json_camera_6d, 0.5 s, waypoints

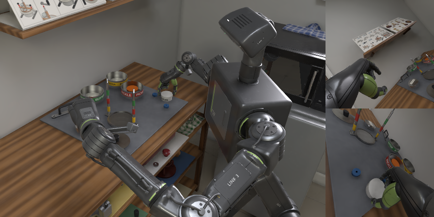R 22 -82 1712, -5 82 57, -99 3 -13, 38, tips 15 10 125, 15 84 125, 6 44 70, -10 40 62, -21 40 56. L -238 23 999, -33 21 92, 27 95 -12, 23, tips 15 -20 125, 15 -74 125, 6 -43 74, -9 -40 66, -21 -39 60. Base. Camera 933, 5 -83 -56
{"right": {"position": [0.022, -0.082, 1.712], "rotation": [0.123, 0.567, -0.814, -0.991, 0.029, -0.129], "gripper": 0.038, "thumb": [0.015, 0.010, 0.125], "index": [0.015, 0.084, 0.125], "middle": [0.006, 0.044, 0.070], "ring": [-0.010, 0.040, 0.062], "little": [-0.021, 0.040, 0.056]}, "left": {"position": [-0.238, 0.023, 0.999], "rotation": [0.902, -0.208, 0.378, 0.272, 0.954, -0.124], "gripper": 0.023, "thumb": [0.015, -0.020, 0.125], "index": [0.015, -0.074, 0.125], "middle": [0.006, -0.043, 0.074], "ring": [-0.009, -0.040, 0.066], "little": [-0.021, -0.039, 0.060]}, "base": [0.000, 0.000, 0.000]}

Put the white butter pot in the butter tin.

{"right": {"position": [0.024, -0.098, 1.700], "rotation": [0.124, 0.565, -0.815, -0.991, 0.032, -0.129], "gripper": 0.023, "thumb": [0.016, 0.026, 0.123], "index": [0.016, 0.068, 0.124], "middle": [0.006, 0.044, 0.064], "ring": [-0.010, 0.041, 0.057], "little": [-0.021, 0.041, 0.052]}, "left": {"position": [-0.238, 0.023, 0.999], "rotation": [0.902, -0.208, 0.377, 0.272, 0.954, -0.124], "gripper": 0.023, "thumb": [0.015, -0.020, 0.125], "index": [0.015, -0.073, 0.125], "middle": [0.006, -0.044, 0.073], "ring": [-0.009, -0.040, 0.066], "little": [-0.021, -0.039, 0.060]}, "base": [0.000, 0.000, 0.000]}
